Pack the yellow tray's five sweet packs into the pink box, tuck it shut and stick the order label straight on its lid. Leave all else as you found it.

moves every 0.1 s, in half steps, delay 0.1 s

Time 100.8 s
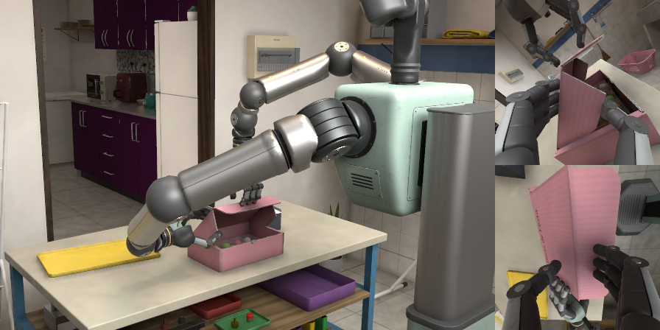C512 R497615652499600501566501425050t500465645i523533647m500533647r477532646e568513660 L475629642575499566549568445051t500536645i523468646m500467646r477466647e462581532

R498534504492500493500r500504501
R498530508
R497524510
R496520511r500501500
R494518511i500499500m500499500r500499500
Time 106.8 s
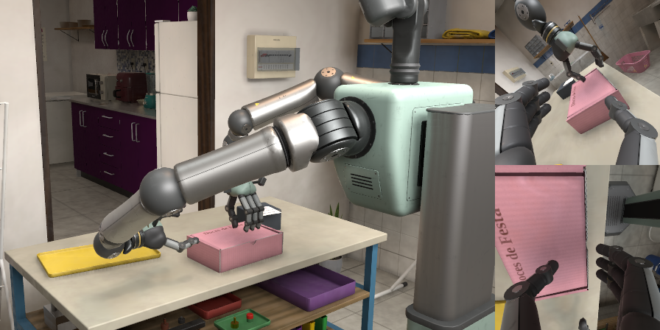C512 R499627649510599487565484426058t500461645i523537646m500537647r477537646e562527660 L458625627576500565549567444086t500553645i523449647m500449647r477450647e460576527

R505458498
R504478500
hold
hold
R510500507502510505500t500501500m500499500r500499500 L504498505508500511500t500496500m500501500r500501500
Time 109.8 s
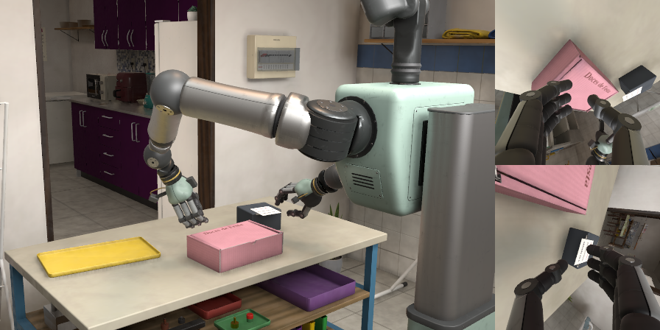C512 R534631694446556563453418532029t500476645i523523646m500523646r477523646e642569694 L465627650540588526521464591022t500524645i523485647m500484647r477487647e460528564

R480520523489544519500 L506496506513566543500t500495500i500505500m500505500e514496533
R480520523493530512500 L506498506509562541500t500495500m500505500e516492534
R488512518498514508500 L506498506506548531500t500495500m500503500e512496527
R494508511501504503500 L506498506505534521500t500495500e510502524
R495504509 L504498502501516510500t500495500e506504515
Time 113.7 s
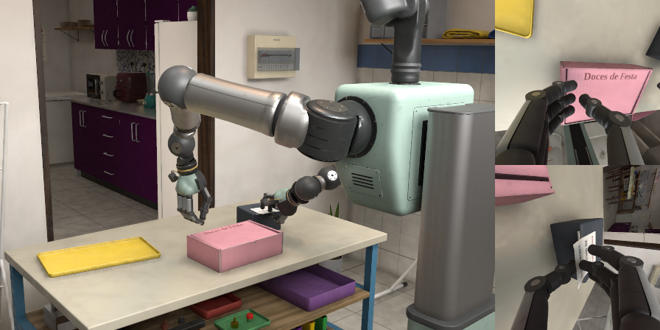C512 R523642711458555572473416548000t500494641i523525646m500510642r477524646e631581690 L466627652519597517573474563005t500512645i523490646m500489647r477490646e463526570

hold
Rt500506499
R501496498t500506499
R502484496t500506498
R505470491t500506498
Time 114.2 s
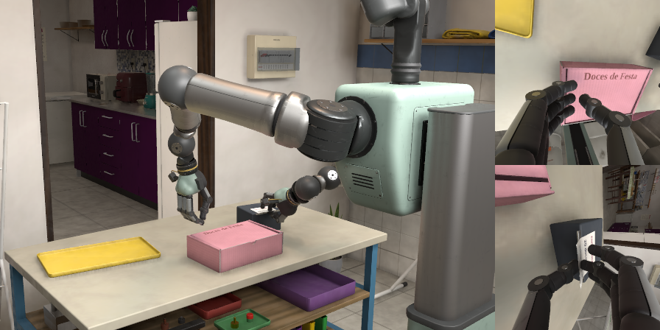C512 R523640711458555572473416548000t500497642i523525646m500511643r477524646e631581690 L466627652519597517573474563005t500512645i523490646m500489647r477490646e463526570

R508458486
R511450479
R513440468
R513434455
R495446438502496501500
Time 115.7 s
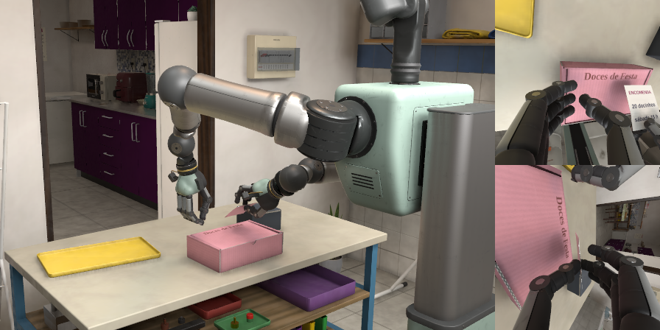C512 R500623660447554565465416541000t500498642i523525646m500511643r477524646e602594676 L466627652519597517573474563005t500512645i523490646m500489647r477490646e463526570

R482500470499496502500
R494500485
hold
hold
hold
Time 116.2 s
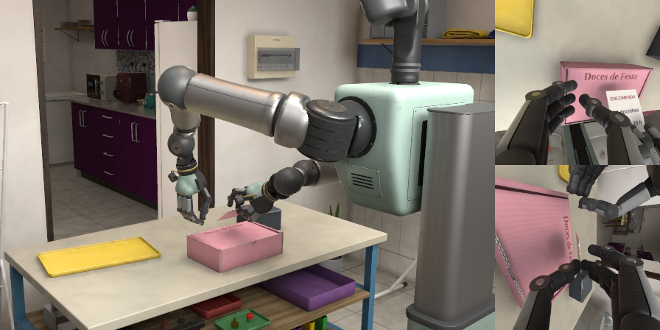C512 R497624656445554564465416541000t500498642i523525646m500511643r477524646e599594675 L466627652519597517573474563005t500512645i523490646m500489647r477490646e463526570

hold
hold
R507514499 L515500510
R509532500 L529502522502500501500
R511540501 L542506536504502502500
R512544500 L553508545503502504500
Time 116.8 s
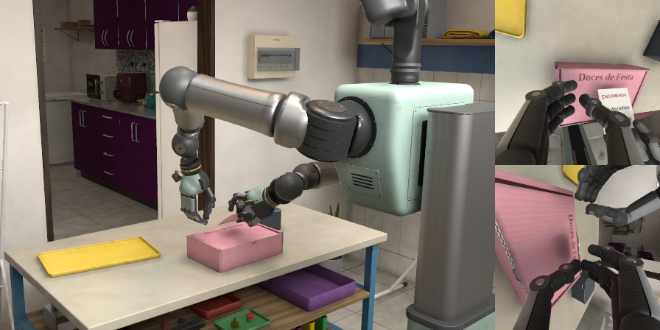C512 R499631656445554564465416541000t500498642i523525646m500511643r477524646e598592676 L472628658519597518574474562005t500511645i523490646m500489647r477490646e465527574

R508538498 L557510547503500504500
R507530495 L557514547505500503500
R509524491 L550520541504500502500
R508524489 L543524535
R507520490 L534528525502500501500
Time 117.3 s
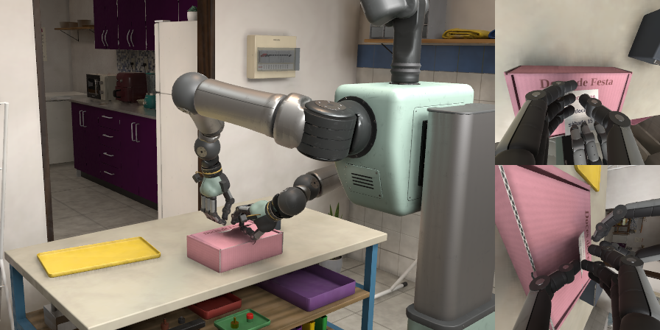C512 R500639654445554564465416541000t500498642i523525646m500511643r477524646e596589677 L485634670517597520574474562005t500511645i523490646m500489647r477490646e470532585

R508516493 L524528518
R505510496 L514522508
R504506497501500498500 L508516502
Rt500502499 L502514501
L500516500
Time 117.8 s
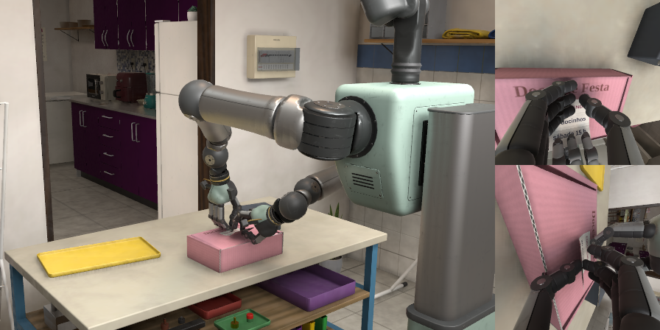C512 R501640654446554564465416541000t500499642i523525646m500513643r477524646e596589676 L487638672517596520574474562003t500511645i523490646m500491646r477491645e472536588

R503506499500500500500 Lr500499501
Lr500498502
Lr500497503
R503504499 Li500497502m500496502r500496503
Rt500493501m500503499 Lr500495503
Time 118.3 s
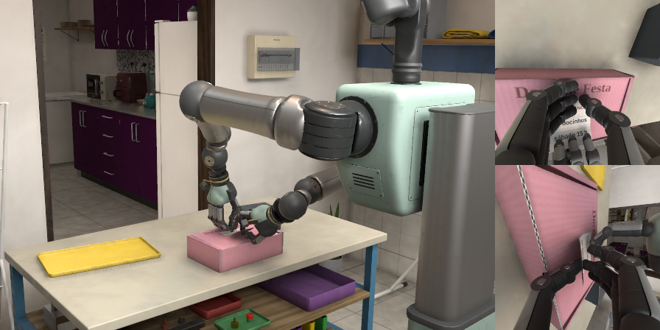C512 R501640654446555564465416542000t500499642i523525646m500513643r477524646e596590676 L487639672517596520574474562002t500512645i523492645m500492645r477493645e473536589

Rt500493502 Lr500494503
Li500496502m500495502r500493503
Rt500491503m500503499 Lm500495503r500493504
Rt500490504m500503500 Li500496502m500494503r500492504
Rm500504500 Li500495502
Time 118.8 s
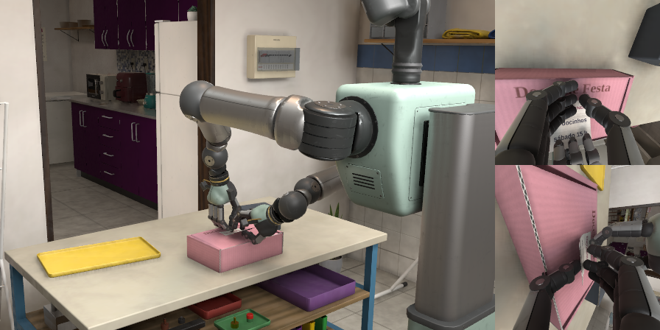C512 R501640654446555564465416542002t500497642i523525646m500517642r477524646e597590676 L487638672517596520574474562003t500512645i523491646m500491646r477492646e473536589

Rt500490504m500505501 Lr500492504
Rm500505501 Li500496502r500491504
Rm500505500 Li500496502m500494502
Rt500491503m500504500 Lr500491504
Rt500493502m500503500 Li500496502r500490504
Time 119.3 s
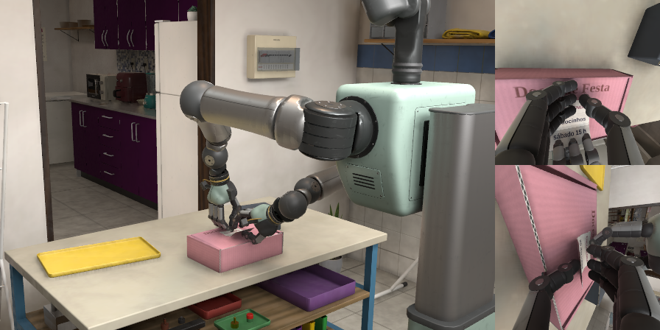C512 R501640654446555564465416542011t500496643i523525646m500524642r477524646e597590676 L487638672517596520574474562003t500512645i523490647m500491646r477492646e473536589

hold
Li500496502m500494502r500490504
Lm500494503
Lr500489504
Rt500493502 Li500496502
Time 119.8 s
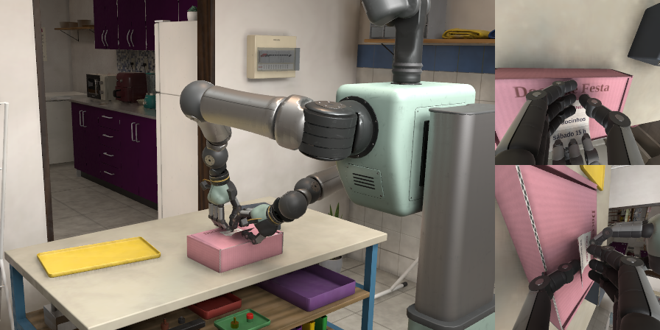C512 R501640654446555564465416542011t500496643i523525646m500525643r477524646e597590676 L487638672517596520574474562004t500512645i523490647m500490647r477491646e473536589

R503504499 Lm500494502
R505502496 Lr500489504
R511502488
R518500480t500495502 Lr500488504
R528494470e502508496
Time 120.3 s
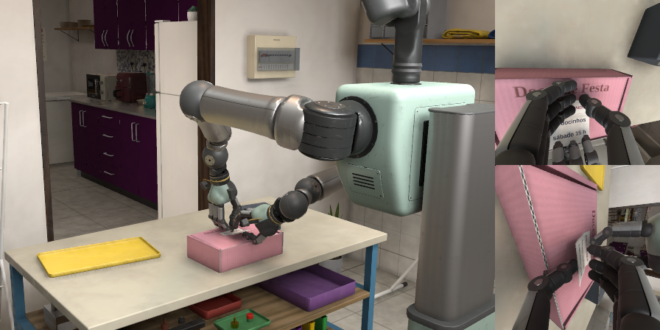C512 R503640651446555564464416542015t500492645i523525646m500525643r477524646e597590676 L487638672517596520574474562004t500512645i523490647m500490647r477491646e473536589

R534488471t500496501e508510498
R545480497t500497501
R556476531t500497501 Li500496501
R561476556t500496501 Lr500488504
R562476570t500496501
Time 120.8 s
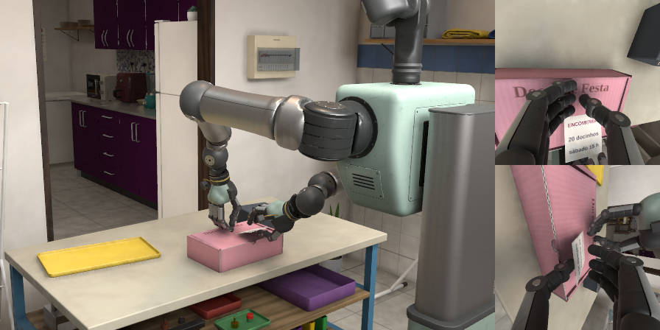C512 R517634657445554564465416541020t500487646i523525646m500525643r477524646e608589682 L488638672517596521574474562005t500512645i523489647m500490647r477490646e473536589

R553476583t500496501
R541480588t500496501
R531484585t500496501 Li500497501
R525486580t500496501
R516490554t500496501 Li500498501r500489504
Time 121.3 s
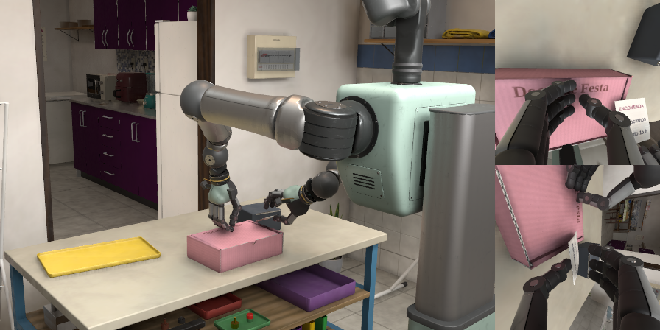C512 R526630678445554564465416541025t500482647i523525646m500525643r477524646e628578691 L488638672517596520574474562005t500512645i523489647m500489647r477490647e473536589

R510494535
R505498516t500496500
Rt500496500 Lm500496502
Rt500496500
Rt500496501 Li500499501
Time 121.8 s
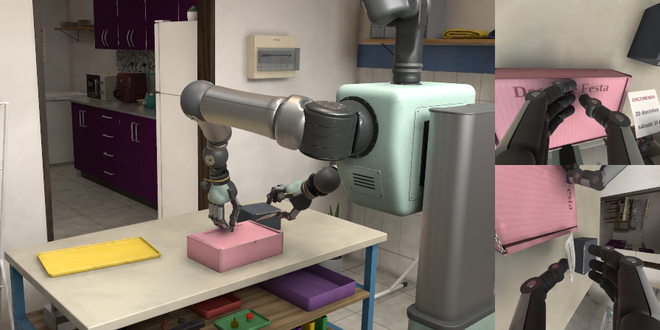C512 R527629683445554564465416541030t500477648i523525646m500525643r477524646e632576692 L488638672517596520574474562005t500512645i523489647m500489647r477490647e473536589

Rt500496501
hold
Rt500496500 Lm500496502
R498500499t500496500
Rt500496500
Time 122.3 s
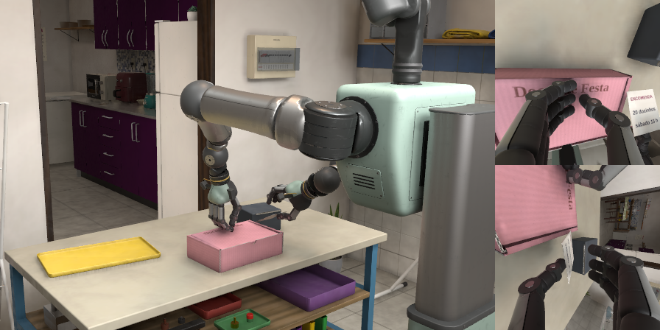C512 R527629683446554564465416541036t500472649i523525646m500525643r477524646e632576692 L488638672517596520574474562005t500512645i523490647m500490647r477490647e473536589

Rt500496500
Rt500496500
Rt500496500 Lm500497502
Rt500496500
Rt500496500 Li500499500
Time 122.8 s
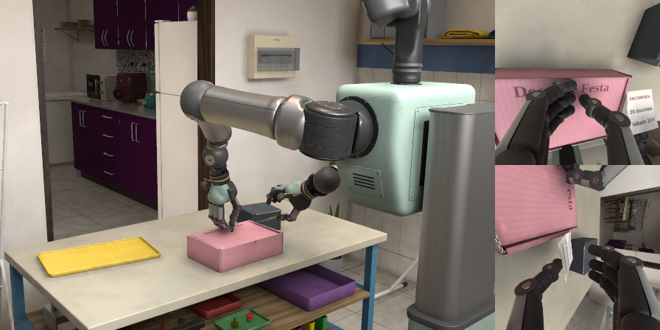C512 R527629683446554564465416541041t500466649i523525646m500525643r477524646e632576692 L487638672517596520574474562004t500512645i523490647m500490647r477490646e473536589

Rt500496500
Rt500496500
Rt500496500
Rt500496500
Rt500496500 Li500500501
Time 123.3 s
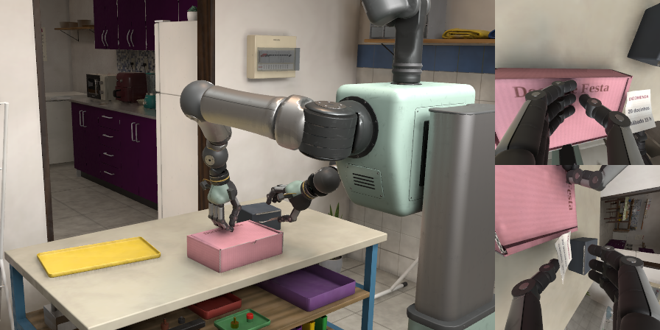C512 R527629683446554564465416541046t500461649i523525646m500525643r477524646e632576692 L487638672517596520574474562004t500512645i523490647m500490647r477490646e473536589

Rt500496500
Rt500496500 Lr500489505
Rt500496500
Rt500496500
Rt500496499 Li500499500m500496502r500488504
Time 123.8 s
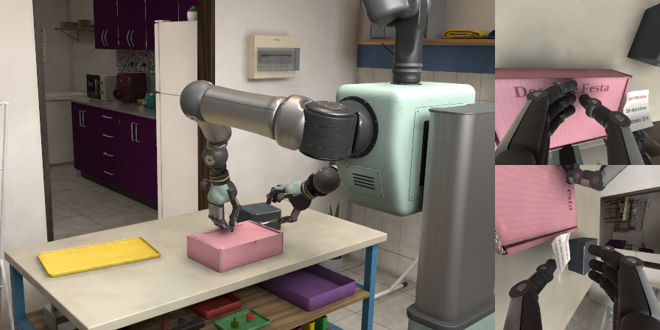C512 R527629683446554564465416541051t500457649i523525646m500525643r477524646e632576692 L487638672517596520574474562004t500512645i523490647m500490647r477491647e473536589

Rt500496499
Rt500496499
Rt500496500
Rt500496500 Lr500487504
Rt500496499
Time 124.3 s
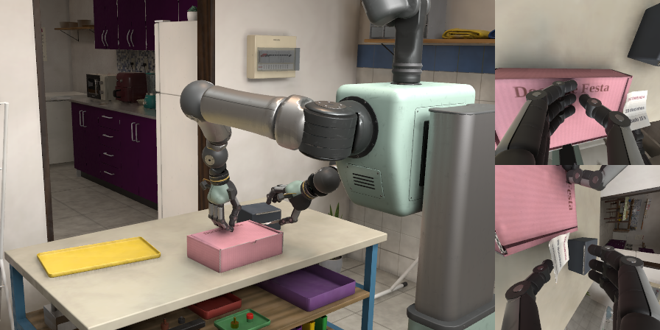C512 R527629683446554564465416541056t500451648i523525646m500525643r477524646e632576692 L487638672517596520574474562004t500512645i523490647m500490647r477491647e473536589

Rt500496499
Rt500496499
Rt500496499
Rt500496499 Lm500495501
Rt500496499 Lr500487504
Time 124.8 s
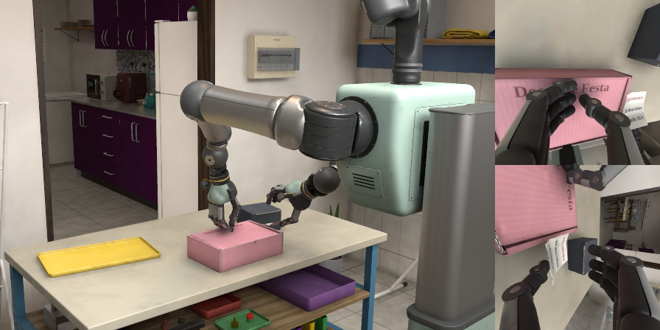C512 R527629683446554564465416541061t500446647i523525646m500525643r477524646e632576692 L487638672517596520574474562004t500512645i523490647m500490647r477490647e473536589

Rt500496499
Rt500496499
Rt500496499 Li500499500m500496502
Rt500496499
Rt500496499
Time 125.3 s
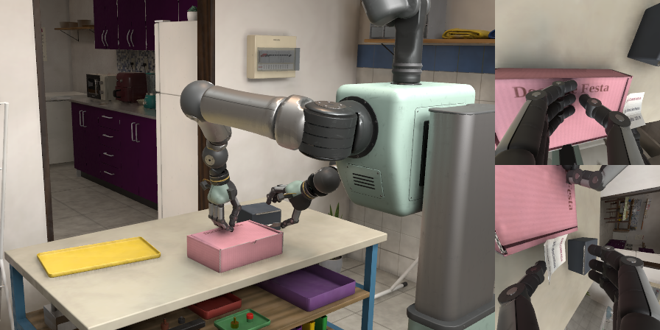C512 R527629683446554564465416541066t500441645i523525646m500525643r477524646e632576692 L487638672517596520574474562004t500512645i523490646m500490646r477490646e473536589

Rt500496499
Rt500496499 Li500500501
Rt500496499 Li500500501
Rt500496499 Li500500501r500487505
Rt500496499 Li500499500
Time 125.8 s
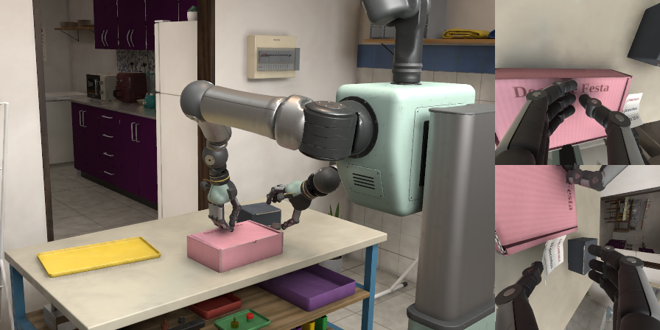C512 R527629683446554564465416541072t500435644i523525646m500525643r477524646e632576692 L487638672517596520574474562004t500512645i523491647m500490646r477490646e473536589

Rt500496499 Li500499500
Rt500496498
hold
Rt500496498
Rt500496499
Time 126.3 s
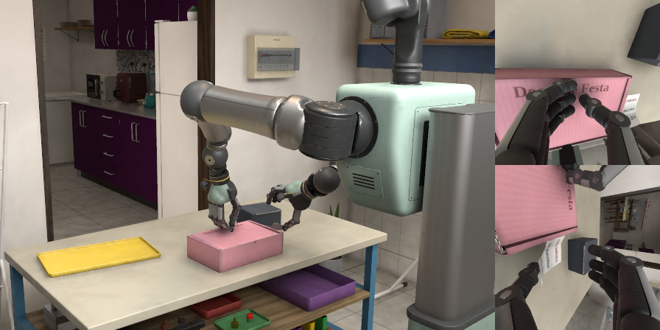C512 R527629683446554564465416541076t500431642i523525646m500525643r477524646e632576692 L487638672517596520574474562004t500512645i523490647m500490646r477490646e473536589

Rt500496499
Rt500496499
Lm500497502
Rt500496498
Rt500496498 Lr500486505
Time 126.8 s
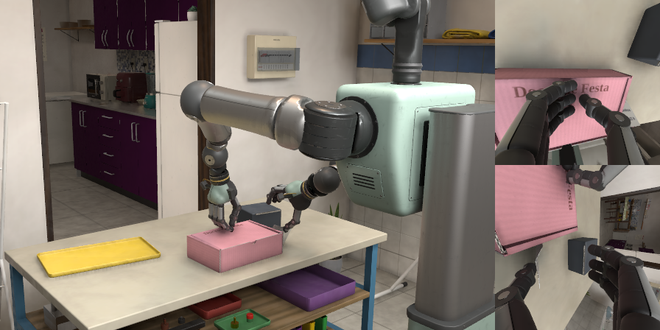C512 R527629683446554564465416541082t500425640i523525646m500525643r477524646e632576692 L487638672517596520574474562004t500512645i523490647m500490647r477490646e473536589

Rt500496498
Rt500497498
Rt500496498
hold
Rt500496498
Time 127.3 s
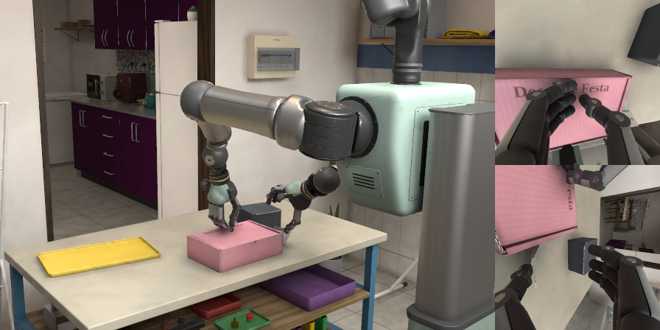C512 R527629683446554564465416541087t500421638i523525646m500525643r477524646e632576692 L487638672517596520574474562004t500512645i523490647m500490647r477490647e473536589

hold
hold
Rt500498499
hold
hold
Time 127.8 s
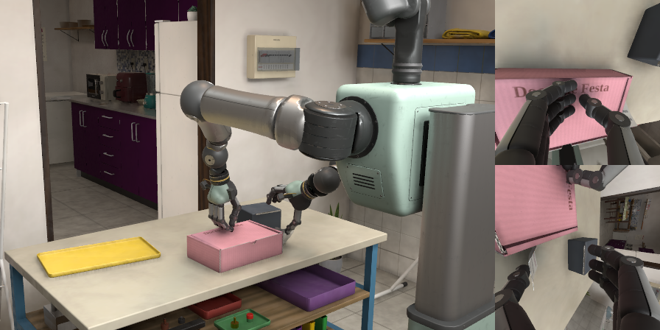C512 R527629683446554564465416541089t500418637i523525646m500525643r477524646e632576692 L487638672517596520574474562004t500512645i523490647m500490647r477490647e473536589

hold
Re504500500
hold
R500500500t500499499e504504500
Re504504497
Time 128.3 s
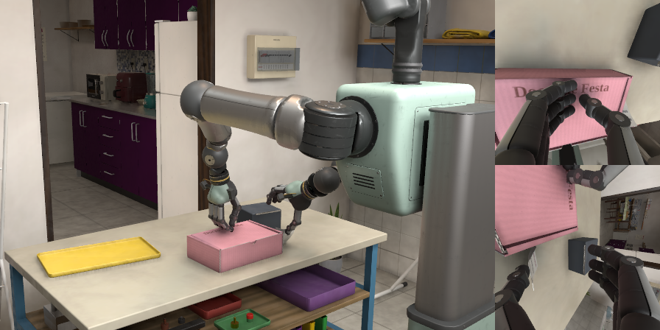C512 R527629683446554564465416541089t500418637i523525646m500525643r477524646e633576692 L487638672517596520574474562004t500512645i523490647m500490647r477490647e473536589

Re503506499
R502498501t500526508i500498500m500503504r500497500e511512492
R508496507498500499500i500496500m500499504r500496500e529532484
R507496504495498497500m500495503 Lr500485505
R497492501493498496500t500515503i500501500m500502501r500501500
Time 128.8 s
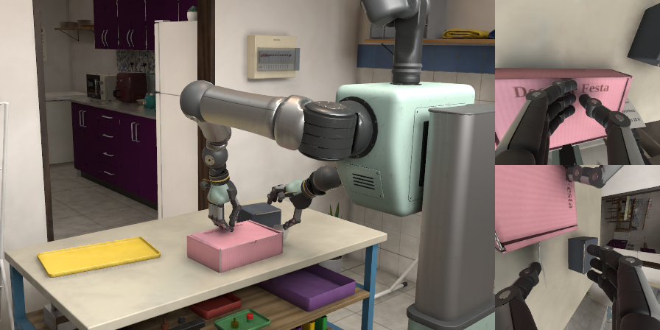C512 R528628683446557562463418543067t500440644i523522646m500525646r477521646e639585688 L487638672517596520574474562004t500512645i523490647m500490647r477490647e473536589

R502496508492500493500t500512501i500501500m500502500r500500499
R502496508493500492500t500514500i500499499m500501499r500498499 L500516496
R504496509493500492500t500513500i500496499m500497499r500496499
R504494509490502490500 L500508496
R505494512486502488500t500510500i500493500m500494500r500493500 L500494496
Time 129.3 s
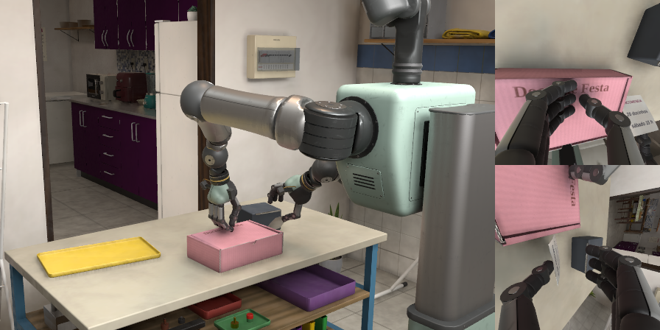C512 R529628685451566556456425550050t500457645i523520645m500525646r477518645e643614663 L488638672517596520574474562005t500512645i523490647m500489647r477490647e473536589

R505494512483502486500t500509499i500493499m500493499r500493499 L496478491
R504492509480502482500t500508499i500493499m500493499r500493499 L480458478m500501500
R502492505479502480500t500508499i500493499m500493499r500493499e401524426 L461446463498500499500m500502499r500503499
R499490506479502480500t500507499i500493500m500494500r500493500e406502463 L445456447r500511496
R500490509478502481500t500506499i500494500m500494500r500494500e415492485 L438474439497500496500m500502499r500512496
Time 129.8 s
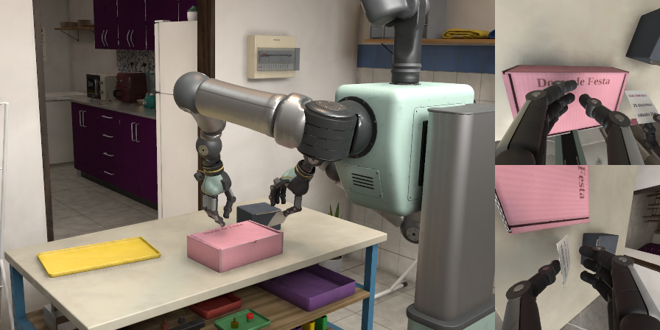C512 R529627687464583542445445563029t500468644i523510645m500515645r477508644e620628634 L480628665517597519574474562005t500512645i523490647m500489648r477482650e468529581

R500492509477500480500t500506499i500494500m500494500r500494500 L435482440496500495500m500501499r500508497
R499494506478500481500t500505500i500494500m500494500r500495500 L445486450
R500494504482500483500t500505500i500495500m500495500r500495500 L463490464498500499500
R503494504484500487500t500507502i500512501m500510501r500513501 L479492475498500499500
R504496502492500493500t500506502i500513501
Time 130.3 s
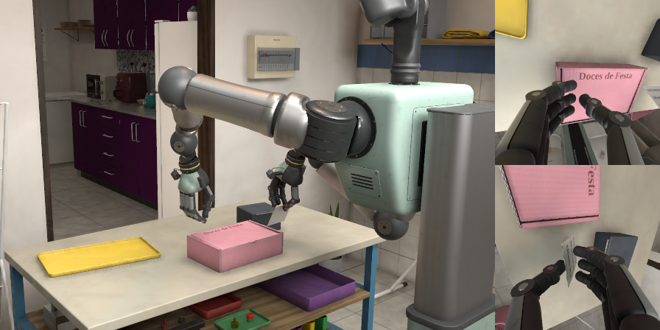C512 R529626689479595524438469572018t500477644i523508645m500513646r477508645e602624634 L467625652520596517573474562004t500512645i523490647m500490647r477490647e463526570

Rt500505502m500510501r500512501
Ri500509501r500509501
R503498499500500500500t500502501 L503498499
hold
hold
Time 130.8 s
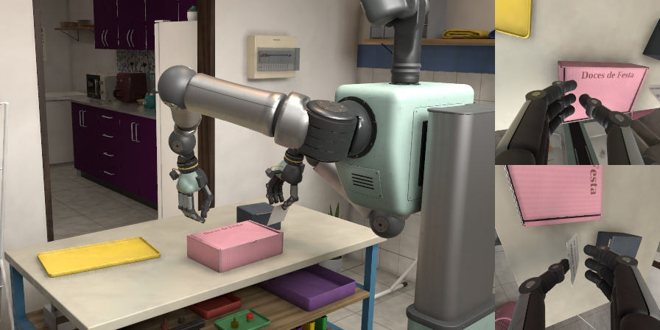C512 R529626689480595523438469572021t500481646i523520646m500519646r477519646e602623634 L467625652520596517573474563004t500512645i523490647m500490647r477490647e463526570

Rt500500499
Rt500501499i500504500m500497500r500505500
Rm500493498
Rt500509498
Rt500510496i500502500m500493497
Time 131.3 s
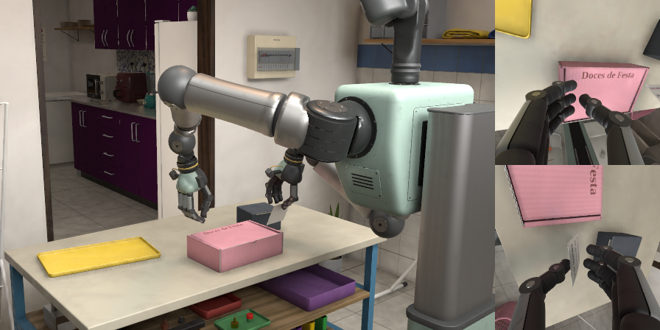C512 R529626689480595523438469572013t500483645i523523646m500514645r477524646e602623634 L467625652520597517573474563004t500512645i523490647m500490647r477490647e463526570

Rt500509497m500494498
Rm500494497
Rm500494497
Rm500494497
Rm500494497
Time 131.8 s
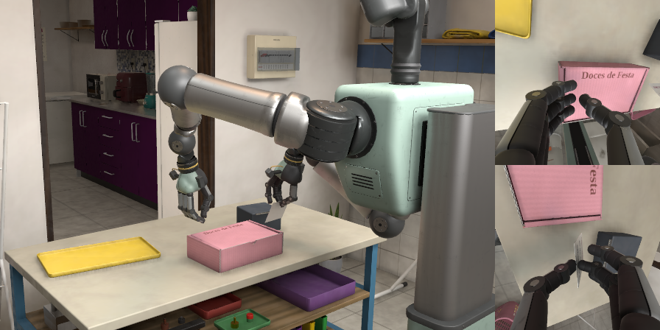C512 R529626689480595523438469572000t500491642i523524647m500507642r477524646e602623634 L467625652520596517573474563004t500512645i523490647m500490647r477490647e463526570

Rm500494497
hold
hold
hold
hold
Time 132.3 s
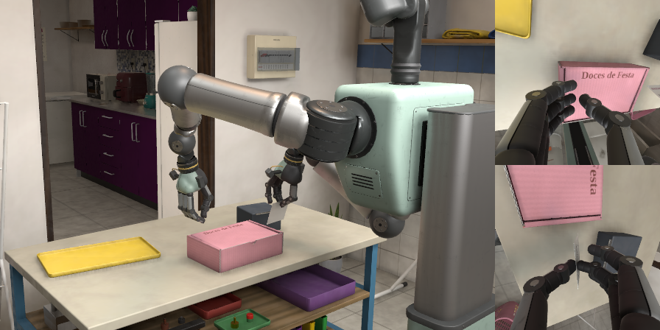C512 R529626689480595523438469572000t500491642i523524647m500506641r477524646e602623634 L467625652520596517573474563004t500512645i523490647m500490647r477490647e463526570

R504498500t500502499
hold
R504498500
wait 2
R504492489511500508500
R505484478522502519500
